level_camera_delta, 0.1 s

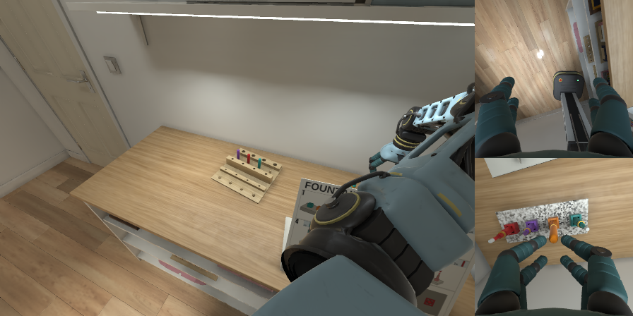R 513 478 449, 0 100 0, -87 0 48, 20, tips 18 -18 131, 19 18 131, -19 18 131, -19 -19 131. L -477 293 81, 0 100 0, 70 0 72, 112, tips 19 66 131, 19 -66 131, -19 -66 131, -19 66 131. Base. Head -46 41. Camera 634, 0 66 75, 100 0 0

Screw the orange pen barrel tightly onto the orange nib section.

R489500502500428500501t501500500i500500500m500500500r500500500 L500500500 B500500500 E500500
